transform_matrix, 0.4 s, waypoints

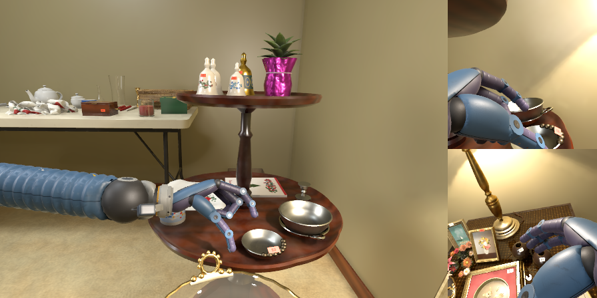R 609 23 258, 11 82 -56, 96 -23 -15, 116, tips 15 -27 139, 23 111 142, 6 111 142, -11 111 137. L 652 631 67, 78 -23 -58, -59 -55 -58, 44, tips 15 3 142, 15 -77 142, 7 -34 80, -8 -32 71. Camera 596 189 344, 4 97 -25, 100 -3 1
right matrix: 0.249 0.963 0.107 0.609 0.528 -0.228 0.818 0.023 0.812 -0.147 -0.565 0.258; gripper: 0.116; thumb: 0.015 -0.027 0.139; index: 0.023 0.111 0.142; middle: 0.006 0.111 0.142; ring: -0.011 0.111 0.137
left matrix: 0.188 -0.595 0.782 0.652 -0.799 -0.555 -0.231 0.631 0.571 -0.581 -0.580 0.067; gripper: 0.044; thumb: 0.015 0.003 0.142; index: 0.015 -0.077 0.142; middle: 0.007 -0.034 0.080; ring: -0.008 -0.032 0.071

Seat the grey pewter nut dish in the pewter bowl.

right matrix: 0.249 0.963 0.107 0.609 0.528 -0.227 0.818 0.023 0.812 -0.148 -0.565 0.258
left matrix: 0.173 -0.604 0.778 0.642 -0.792 -0.555 -0.255 0.627 0.586 -0.571 -0.575 0.061; gripper: 0.020; thumb: 0.015 -0.014 0.144; index: 0.015 -0.059 0.142; ring: -0.009 -0.031 0.071
